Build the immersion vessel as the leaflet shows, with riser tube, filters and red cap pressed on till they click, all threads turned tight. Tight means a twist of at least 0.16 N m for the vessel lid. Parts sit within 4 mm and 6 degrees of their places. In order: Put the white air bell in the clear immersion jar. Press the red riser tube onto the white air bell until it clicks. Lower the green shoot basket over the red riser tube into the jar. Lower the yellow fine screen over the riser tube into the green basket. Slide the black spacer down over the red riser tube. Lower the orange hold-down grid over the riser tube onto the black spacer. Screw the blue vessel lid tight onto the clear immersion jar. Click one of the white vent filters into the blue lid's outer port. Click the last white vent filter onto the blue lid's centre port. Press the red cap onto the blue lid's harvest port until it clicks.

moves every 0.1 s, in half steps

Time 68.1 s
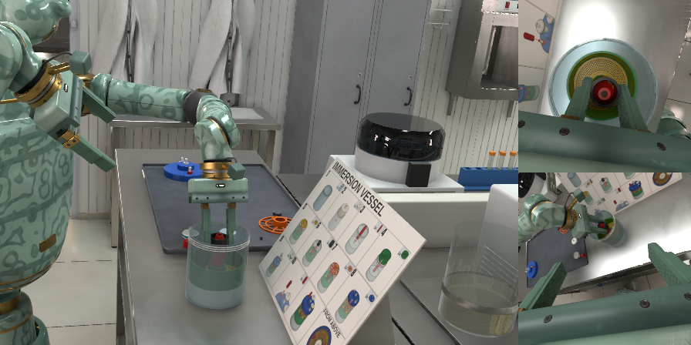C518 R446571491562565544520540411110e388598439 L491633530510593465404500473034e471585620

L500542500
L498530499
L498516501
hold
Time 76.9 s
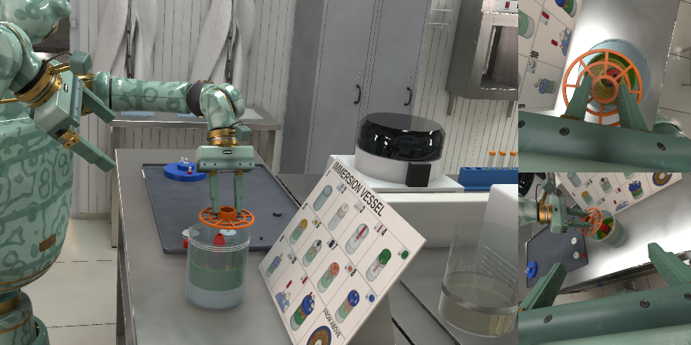C518 R446571491562565543520540411110e388598439 L493616536513587453404500473034e472581631

L486514463
L492524483
L497528497
L498530501
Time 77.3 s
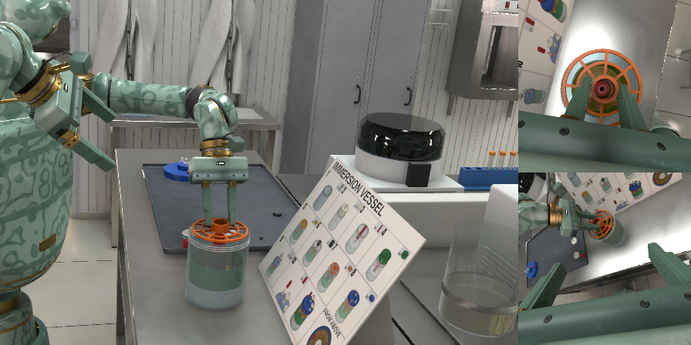C518 R446571491562565543520540411110e388598439 L491621531513587453404500473034e472584627

L499528502
L498526499
L498526499
L498526501
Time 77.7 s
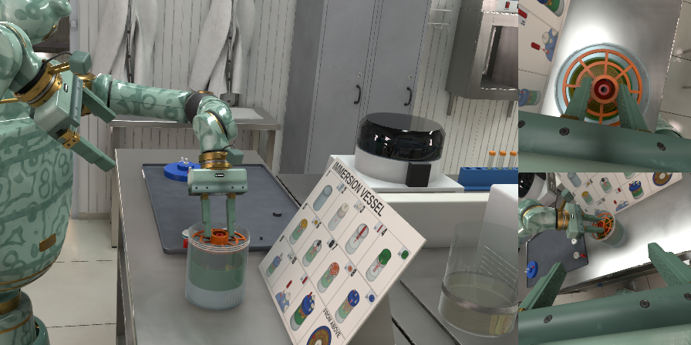C518 R446571491562565544520540411110e388598439 L491627531513587453404500473034e472587627

L499526502
L499524502
L500514500
hold
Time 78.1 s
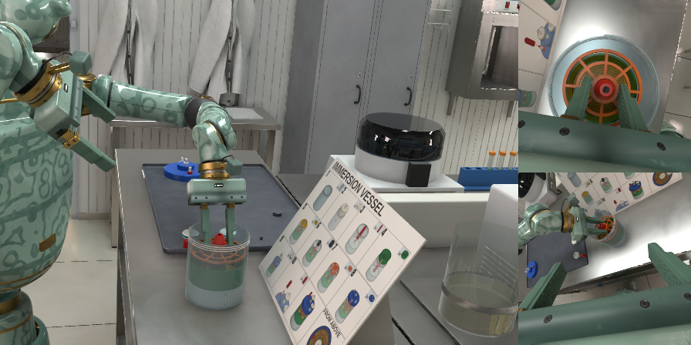C518 R446571491562565544520540411110e388598439 L491632531513587453404500473034e471590627

hold
R510522509498496493495 L498500499500502500520
R520546518496492486500 L500496500
R528566525493488481500 L500474500500500500500
